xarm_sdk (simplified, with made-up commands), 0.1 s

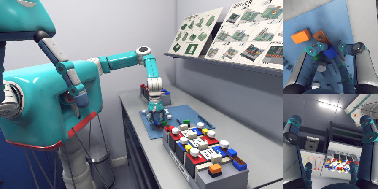R 388 -418 1275, -1 0 -100, 0 100 0, 126, tips 0 -73 123, 72 0 123, 0 72 123, -72 0 123. L 430 185 909, 0 0 -100, -62 -78 0, 59, tips 0 21 123, 17 0 126, 0 -51 123, -16 0 126. Base. Camera 587 -578 1341, -27 91 -32, 96 26 -7
right.set_servo_cartesian([387.9, -418.5, 1274.9, 179.9, -0.4, 179.8])
right.set_gripper_position(850)
right.move_thumb(0.0, -72.6, 123.2)
right.move_index(72.4, 0.0, 123.3)
right.move_middle(0.0, 72.4, 123.3)
right.move_ring(-72.4, 0.0, 123.3)
left.set_servo_cartesian([429.9, 184.5, 909.4, -179.7, 0.1, -38.4])
left.set_gripper_position(396)
left.move_thumb(0.0, 21.1, 122.9)
left.move_index(17.0, 0.0, 126.3)
left.move_middle(0.0, -51.1, 123.3)
left.move_ring(-16.1, 0.0, 126.1)
base.move(0.0, 0.0, 0.0)

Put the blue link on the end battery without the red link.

right.set_servo_cartesian([387.8, -418.5, 1275.0, 179.9, -0.3, 179.8])
right.move_index(72.3, 0.0, 123.3)
right.move_middle(0.0, 72.3, 123.3)
right.move_ring(-72.3, 0.0, 123.3)
left.set_servo_cartesian([430.2, 185.8, 917.0, -179.7, 0.1, -38.4])
left.set_gripper_position(363)
left.move_thumb(0.0, 17.1, 122.9)
left.move_index(9.0, 0.0, 123.3)
left.move_middle(0.0, -46.1, 123.3)
left.move_ring(-9.1, 0.0, 123.1)
base.move(0.3, 0.0, 0.0)
